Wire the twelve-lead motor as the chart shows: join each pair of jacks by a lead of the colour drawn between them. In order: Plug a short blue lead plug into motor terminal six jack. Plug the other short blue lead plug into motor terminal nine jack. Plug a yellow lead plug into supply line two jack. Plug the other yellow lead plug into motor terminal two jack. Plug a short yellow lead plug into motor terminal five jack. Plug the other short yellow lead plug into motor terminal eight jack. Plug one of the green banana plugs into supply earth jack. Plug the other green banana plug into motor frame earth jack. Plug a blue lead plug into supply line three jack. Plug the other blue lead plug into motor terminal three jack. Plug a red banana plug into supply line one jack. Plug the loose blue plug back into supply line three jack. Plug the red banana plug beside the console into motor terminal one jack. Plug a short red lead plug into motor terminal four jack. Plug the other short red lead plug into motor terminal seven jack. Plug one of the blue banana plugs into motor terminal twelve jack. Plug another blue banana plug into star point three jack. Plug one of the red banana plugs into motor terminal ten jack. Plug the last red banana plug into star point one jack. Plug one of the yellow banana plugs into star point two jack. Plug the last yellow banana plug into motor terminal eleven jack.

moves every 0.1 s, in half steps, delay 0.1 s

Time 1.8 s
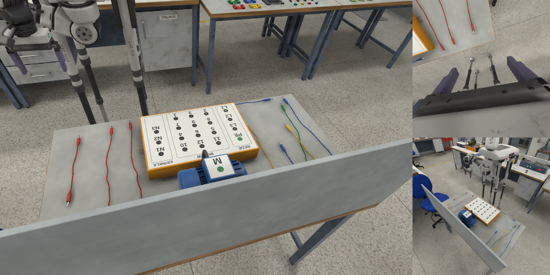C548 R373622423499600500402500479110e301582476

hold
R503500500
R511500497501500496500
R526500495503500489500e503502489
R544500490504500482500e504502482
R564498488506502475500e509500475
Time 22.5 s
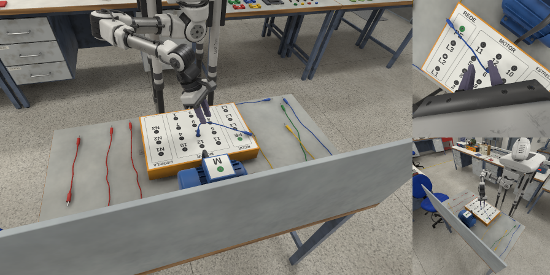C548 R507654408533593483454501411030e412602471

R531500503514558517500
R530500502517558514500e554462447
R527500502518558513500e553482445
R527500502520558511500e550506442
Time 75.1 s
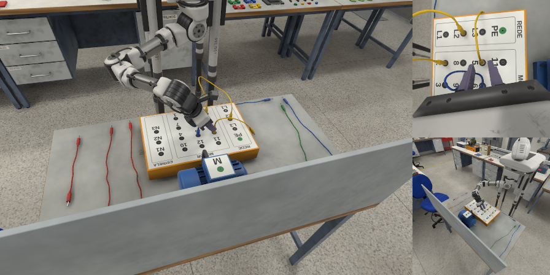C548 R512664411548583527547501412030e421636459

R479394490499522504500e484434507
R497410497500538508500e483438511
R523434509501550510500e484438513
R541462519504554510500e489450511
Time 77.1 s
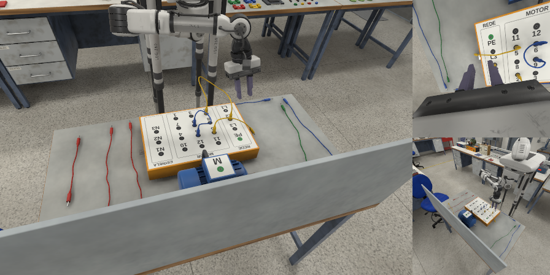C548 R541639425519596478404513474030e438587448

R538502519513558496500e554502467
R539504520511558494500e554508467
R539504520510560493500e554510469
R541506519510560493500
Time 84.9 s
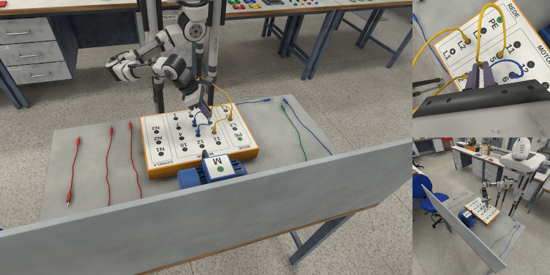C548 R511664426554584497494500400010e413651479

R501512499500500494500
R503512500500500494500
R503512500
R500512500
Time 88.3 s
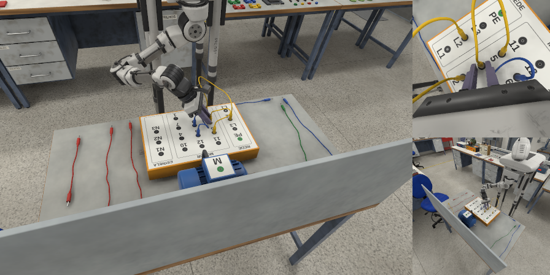C548 R511672426558581497494501400027e414659484

hold
hold
R492482500
R483458500
R470426501
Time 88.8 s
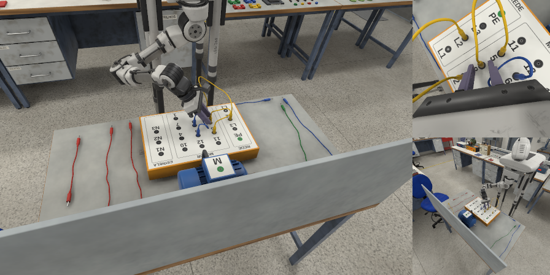C548 R510669426558582497494501400030e414658484

R462402504e479442490
R480394514501504507500e478418474
R513398524501512516500e488396450
R558426533504518527500e509378418
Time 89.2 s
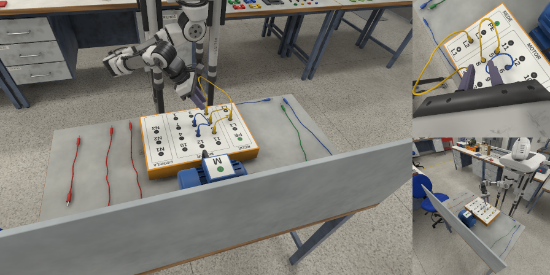C548 R505650428555583496492501400030e410647482

R587456538507522533500e535366396
R604482541510526535500
R603496539511528537500
R600502536512530538500
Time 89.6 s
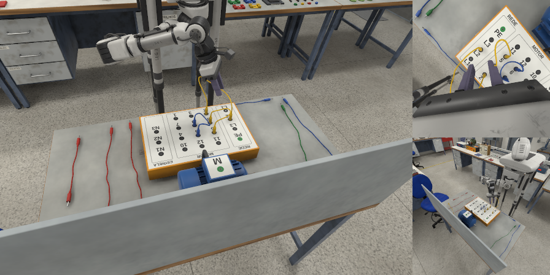C548 R522642435533594492475501403030e416621462

R594506533517530540500e640378399
R590508532519532540500
R586512533521532538500
R585516535524532538500
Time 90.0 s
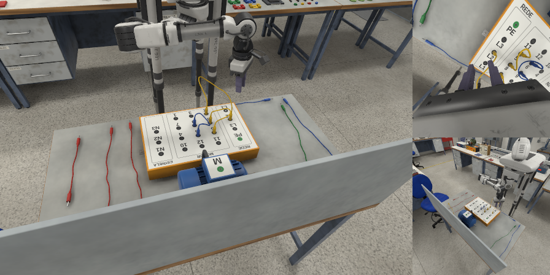C548 R540643442505600498455501411030e443597442

R585520532525532537500
R583524530527532536500
R580528530528532534500e636508476
R578534530531530534500e626524483
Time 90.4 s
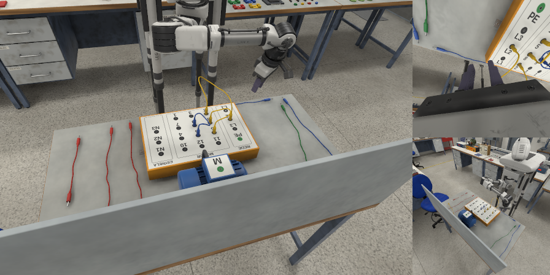C548 R557647448480597517436500423030e474591432

R578538530534530531500e617538488
R578542530534532529500
R580544530534532526500
R582550532535530524500
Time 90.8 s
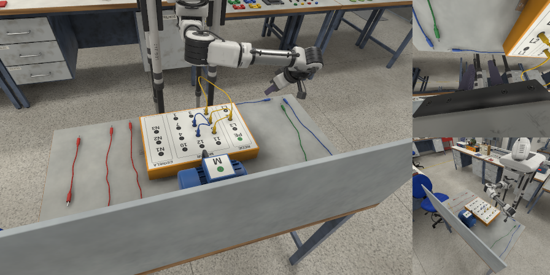C548 R572655454467584543420500440030e498598429

R583554533537528520500
R585558535535528519500e585576518
R585562535532526516500
R575566533525522512500
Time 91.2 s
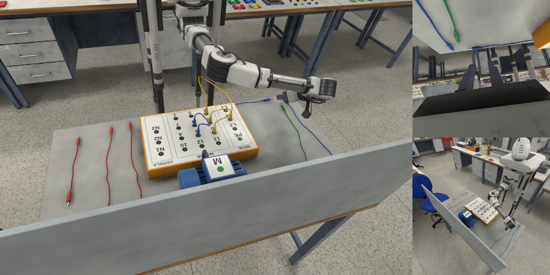C548 R589666461467565568410499457030e517614431

R559568529520516506500
R537562520511510503500
R518552513
R506532509e508512506
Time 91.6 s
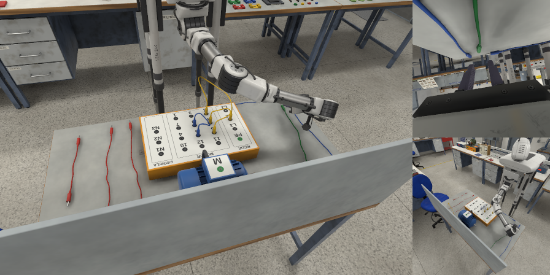C548 R599678467471555578406499465030e528628436

hold
hold
R499500499500500500500
hold
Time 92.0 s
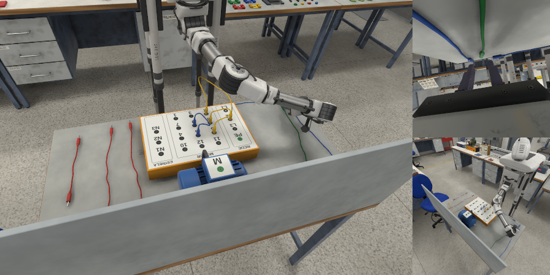C548 R600681468471555578406500465030e530629437

hold
hold
R493514504501500499494
R484526510
R484534513
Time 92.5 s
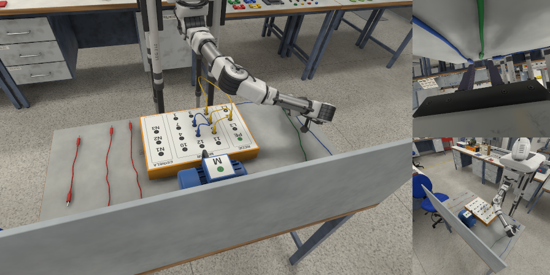C548 R599683468471554579406500465030e529630437

R491528514
R498520510
hold
hold
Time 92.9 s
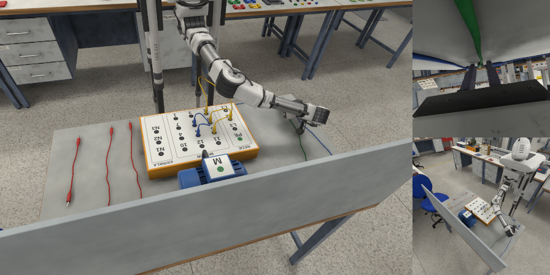C548 R597687470471554579406500465024e527633437

R500502500500500500476
hold
hold
hold
hold
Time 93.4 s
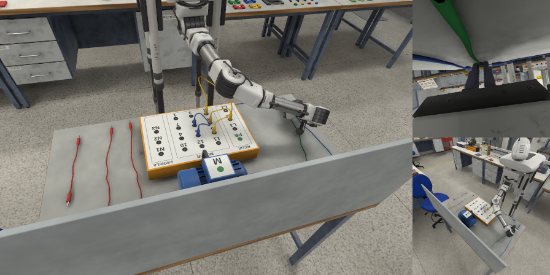C548 R597687470471554579406500465011e527633437

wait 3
R499474496
R490446487497500500500e485464487
R471426462487498496500e456436476
R448426436476494490500e437420470
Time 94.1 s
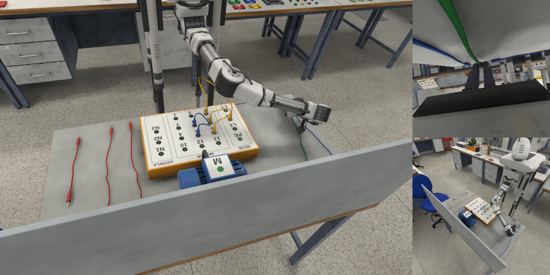C548 R596683469471555579406500465011e526630436

R436438420463492486500
R433452420456488481500
R436468426452488480500e414416484
R438470429449488477500
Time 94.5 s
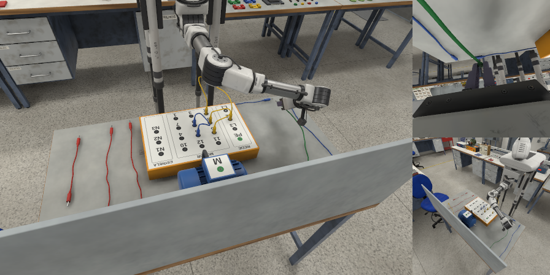C548 R585670455474573563408501461011e511614430

R440472436449488477500
R440470439448486475500
R443474441448486473500e398430513
R443476441449486471500e389436522
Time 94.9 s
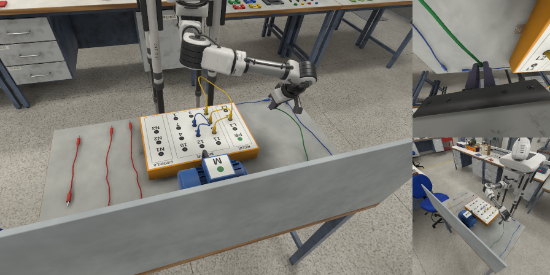C548 R573665441483593531412500452011e492599429

R440478441451488470500e382458526
R437480441451488470500e372494524
R434480439452488468500e365508531
R431480436454488467500
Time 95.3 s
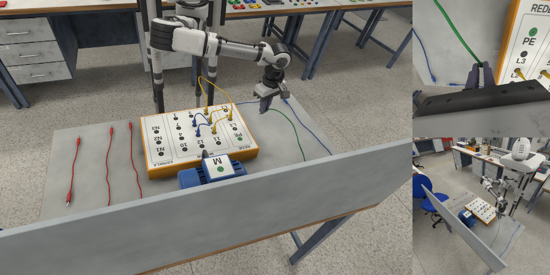C548 R561660430503600497417500444011e469590433

R427484431455488468500
R424490426459490470500e365528565
R429506427468492476500e386540561
R437522436475494480500e408550554
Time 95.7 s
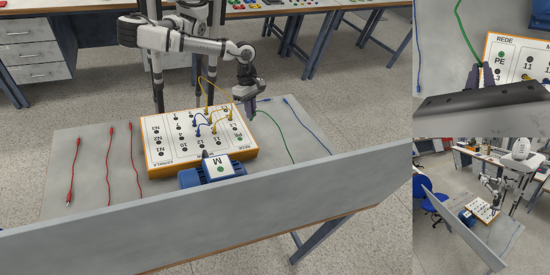C548 R547657416526591469423500437011e441594443

R461536457485496487500e445546532
R482540479
R496528493
hold
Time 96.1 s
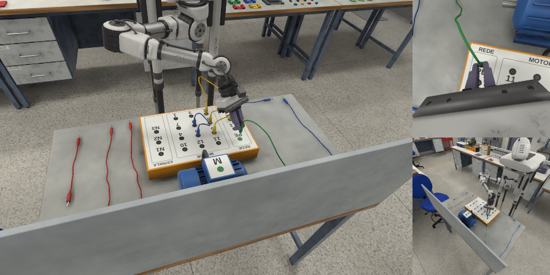C548 R538663407536584459425500434011e429603451

hold
hold
hold
hold
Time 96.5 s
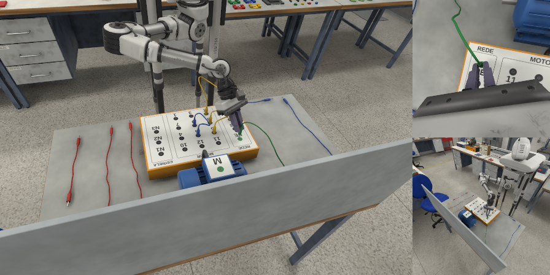C548 R538664407536584459425500434011e429604451

R501502499
R504506499499500499500
R506510497
R504510499
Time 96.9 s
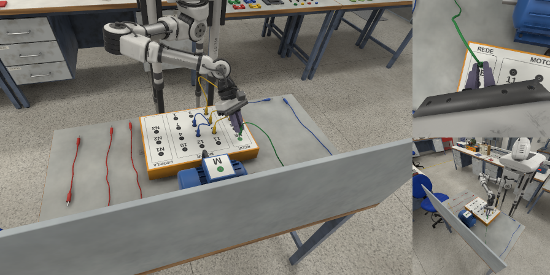C548 R538665407536584459425500434011e429604450

R503510500
R501512499
R500512500
R500512500
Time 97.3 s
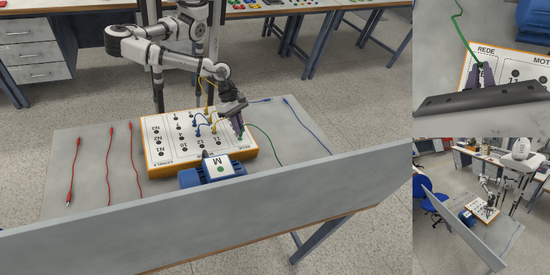C548 R539667406536584459425500434011e429606449

R500514500
R500516500
R499516499
R499514499
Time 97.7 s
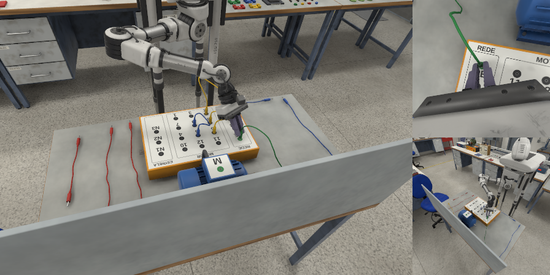C548 R539669406536583459425500434011e429607449

R499516499
R499518499
R499520499e503500497
R499522499
